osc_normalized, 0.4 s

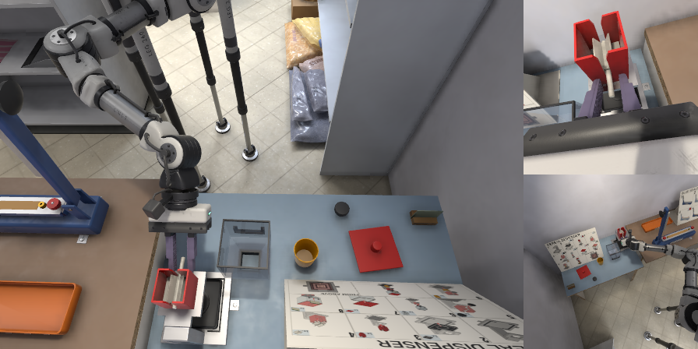R 807 -410 919, 61 -51 -61, -64 -77 0, 26. Base. Camera 1046 -357 1525, -43 28 -86, 61 79 -5

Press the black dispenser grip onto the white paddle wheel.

[0.000, 0.000, 0.001, 0.004, 0.006, -0.001, -0.19, 0.000, 0.000, 0.000]
